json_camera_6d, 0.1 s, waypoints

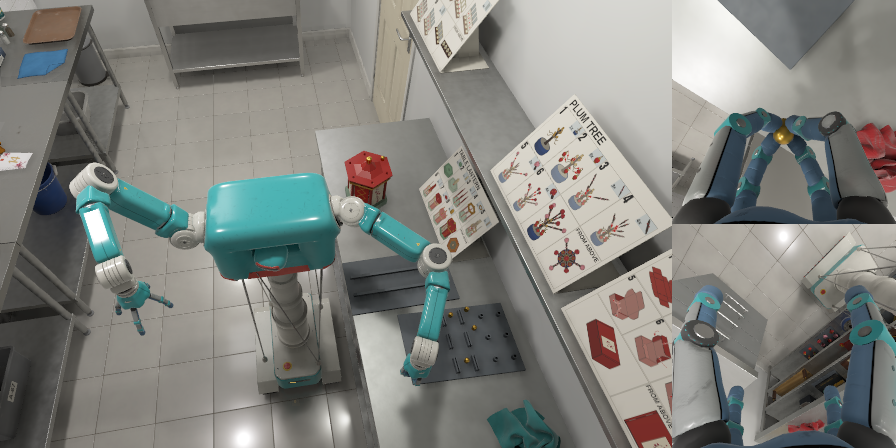R -559 247 1263, 0 59 81, 99 -12 9, 126, tips 0 -73 123, 72 0 123, 0 72 123, -72 0 123. L 253 490 1412, -1 59 81, 100 -6 5, 9, tips 0 11 121, 12 0 120, 0 -12 121, -11 0 120. Base. Camera 2451, 0 -59 -81
{"right": {"position": [-0.559, 0.247, 1.263], "rotation": [-0.154, -0.800, 0.580, 0.988, -0.124, 0.092], "gripper": 0.126, "thumb": [0.000, -0.073, 0.123], "index": [0.072, 0.000, 0.123], "middle": [0.000, 0.072, 0.123], "ring": [-0.072, 0.000, 0.123]}, "left": {"position": [0.253, 0.490, 1.412], "rotation": [-0.081, -0.803, 0.590, 0.997, -0.062, 0.052], "gripper": 0.009, "thumb": [0.000, 0.011, 0.121], "index": [0.012, 0.000, 0.120], "middle": [0.000, -0.012, 0.121], "ring": [-0.011, 0.000, 0.120]}, "base": [0.000, 0.000, 0.000]}

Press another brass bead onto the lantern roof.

{"right": {"position": [-0.558, 0.247, 1.263], "rotation": [-0.154, -0.800, 0.580, 0.988, -0.124, 0.091], "gripper": 0.126, "thumb": [0.000, -0.073, 0.123], "index": [0.072, 0.000, 0.123], "middle": [0.000, 0.072, 0.123], "ring": [-0.072, 0.000, 0.123]}, "left": {"position": [0.246, 0.476, 1.386], "rotation": [-0.079, -0.803, 0.591, 0.997, -0.061, 0.051], "gripper": 0.000, "thumb": [0.000, -0.023, 0.087], "index": [-0.030, 0.000, 0.069], "middle": [0.000, 0.031, 0.067], "ring": [0.030, 0.000, 0.068]}, "base": [0.000, 0.000, 0.000]}
